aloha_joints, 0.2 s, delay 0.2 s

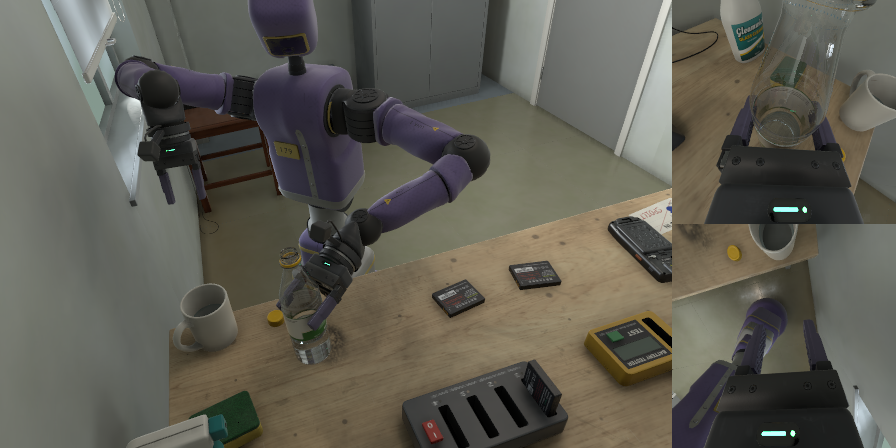R joints 126 28 -96 93 -71 81 -152, 397 -26 225, 25 19 -95, 61 -79 0, 43. L joints 87 77 -98 115 2 -28 84, 473 243 121, 94 -17 -29, -20 -98 -6, 58. Torso joints 362. Camera 828 558 648, -66 -43 -61, -48 87 -10
[1.522, 1.342, -1.714, 2.015, 0.027, -0.495, 1.464, 0.85, 2.197, 0.481, -1.680, 1.616, -1.237, 1.406, -2.654, 0.64, 0.362]

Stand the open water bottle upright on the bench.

[1.427, 1.358, -1.673, 1.992, -0.082, -0.439, 1.608, 0.71, 2.197, 0.482, -1.681, 1.616, -1.237, 1.406, -2.654, 0.64, 0.362]
